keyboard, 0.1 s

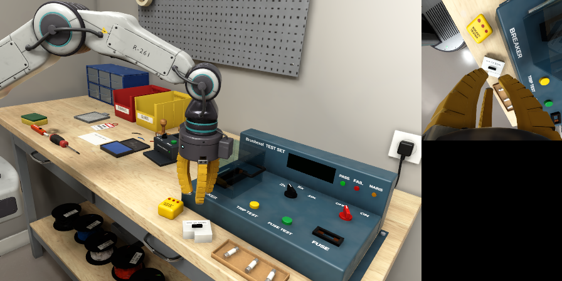R -9 356 595, -1 100 0, 78 1 63, 26. Camera 463, 2 36 93, 100 -5 0

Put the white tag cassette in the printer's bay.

> f10 s1 x1
